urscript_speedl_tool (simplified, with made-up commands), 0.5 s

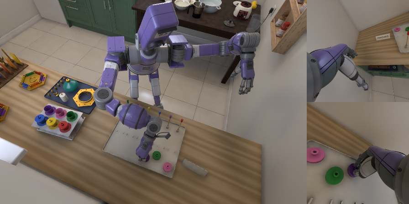R 3 909 255, 0 100 0, -52 0 -85, 7, tips 16 35 124, 24 59 125, 6 56 126, -10 41 62. L 486 644 573, 0 100 0, -15 0 99, 96, tips 15 12 123, 21 -106 124, 4 -106 125, -13 -107 122. Base. Camera 944, 4 83 56, 100 -5 0

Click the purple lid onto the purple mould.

right: speedl(in_tool([-0.052, 0.014, -0.178, 0.00, 0.00, 0.12]), a=5)
right: rq_move(255)
right: set_thumb([0.000, 0.000, 0.000])
right: set_index([0.000, 0.000, 0.000])
right: set_middle([0.000, 0.000, 0.000])
right: set_ring([0.000, 0.001, -0.006])
left: speedl(in_tool([0.000, 0.000, 0.000, 0.00, 0.00, 0.00]), a=5)
left: rq_move(0)
left: set_thumb([0.000, 0.000, 0.000])
left: set_index([0.000, 0.000, 0.000])
left: set_middle([0.000, 0.000, 0.000])
left: set_ring([0.000, 0.000, 0.000])
set_base([0.000, 0.000, 0.000])
